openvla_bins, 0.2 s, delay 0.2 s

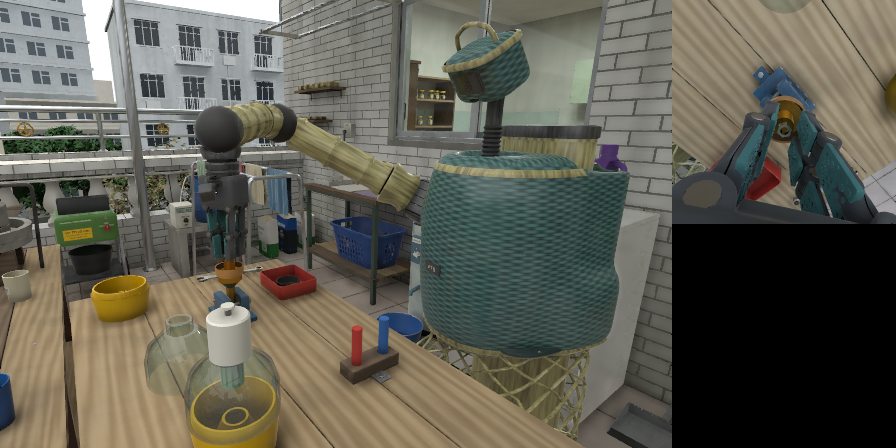R -217 48 777, 0 97 25, -91 -10 40, 22. Camera 390, 0 -97 -25

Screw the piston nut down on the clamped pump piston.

128 128 128 128 48 108 51
